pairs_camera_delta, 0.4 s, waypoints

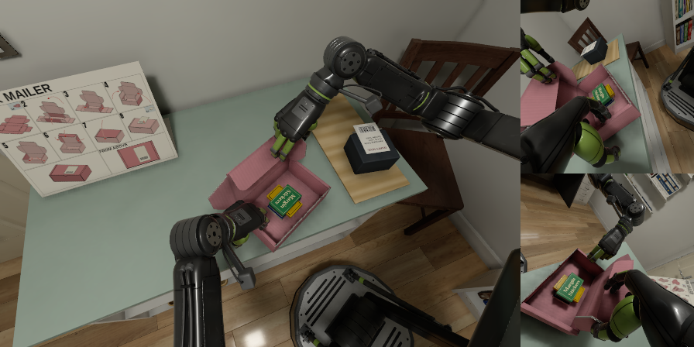R 79 -67 587, -8 41 91, -73 60 -33, 64, tips 17 7 124, 24 86 125, 6 87 125, -10 40 66, -21 39 60. L -27 150 584, -4 50 86, -71 59 -38, 52, tips 15 -14 124, 24 -81 126, 6 -80 125, -10 -40 66, -21 -39 60. Base. Camera 1471, 0 -49 -87

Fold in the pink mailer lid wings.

R: position x=+4 y=-1 z=+4 rotation rx=+0.6 ry=+1.5 rz=+0.6 grip=-3 thumb thumb_x=-1 thumb_y=+5 thumb_z=+0 index index_x=+0 index_y=+0 index_z=+0 middle middle_x=-1 middle_y=+1 middle_z=+1 ring ring_x=+0 ring_y=+1 ring_z=-1 little little_x=-1 little_y=+0 little_z=+0 | L: position x=-1 y=+9 z=+12 rotation rx=-2.1 ry=-1.3 rz=-0.6 grip=+9 thumb thumb_x=+0 thumb_y=+0 thumb_z=+0 index index_x=+0 index_y=+0 index_z=-1 middle middle_x=-2 middle_y=-17 middle_z=+4 ring ring_x=-1 ring_y=+0 ring_z=+0 little little_x=+0 little_y=+0 little_z=+0 | base forward=+0 left=+0 turn_left=+0.0
